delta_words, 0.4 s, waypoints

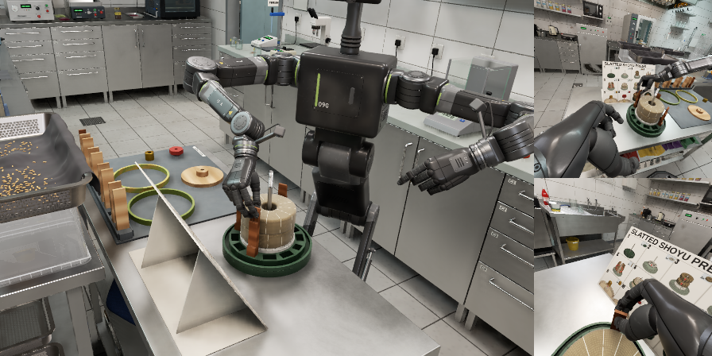R -4 569 949, 34 91 -24, -49 -4 -87, 3, tips 15 37 124, 24 55 126, 7 55 125, -10 43 56, -22 42 51. L 366 448 930, -40 70 59, 83 0 56, 43, tips 15 -7 124, 15 -86 125, 6 -44 74, -10 -40 66, -22 -39 59. Base. Camera 741, 2 45 89, 100 -5 0

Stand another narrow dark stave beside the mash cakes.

R left 1 down 12 away 5 tipaway 0 close 3t503521491i498489496m499490495r500500500l500500500 L right 0 tipaway 0 close 1t500500500i500500500m500500500r500500500l500500500 B500500500
